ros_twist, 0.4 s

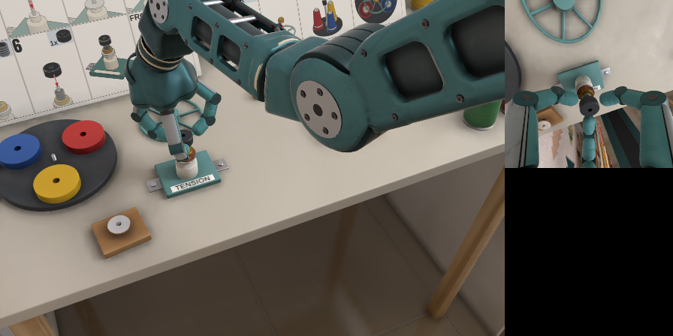R 553 158 75, -15 -15 -98, -69 -69 21, 36, tips 0 -26 136, 23 13 136, -23 13 136. Camera -4 287 648, 61 -27 -74, -38 -92 1

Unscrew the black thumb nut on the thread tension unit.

twist: {linear: {x: 0.000, y: 0.000, z: 0.000}, angular: {x: 0.00, y: 0.00, z: 0.00}}
gripper: {position: 0.027}
thumb: {thumb_x: 0.000, thumb_y: 0.010, thumb_z: 0.000}
index: {index_x: -0.011, index_y: -0.004, index_z: 0.000}
middle: {middle_x: 0.011, middle_y: -0.004, middle_z: 0.000}
